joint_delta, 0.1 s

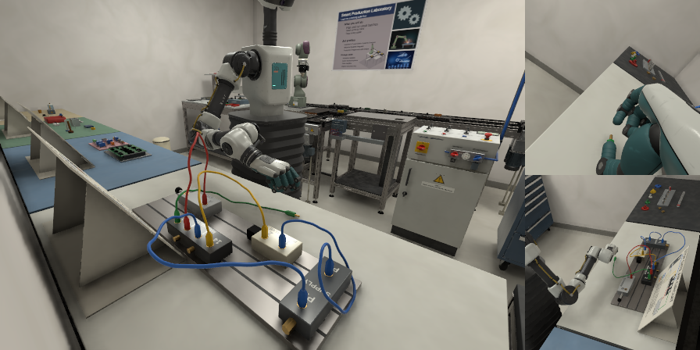R joints 0 35 109 55 -48 -14, 499 -291 56, 31 25 -91, 86 33 39, 13, tips 17 27 106, 17 67 108, 6 44 74, -10 41 66, -21 39 60. Torso joints 434. Base. Camera 1001 -724 385, -77 52 -38, 56 83 0

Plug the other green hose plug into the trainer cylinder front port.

R499456506368490630501t500499501i500500500m499500500r500500500l500500500 B500500500
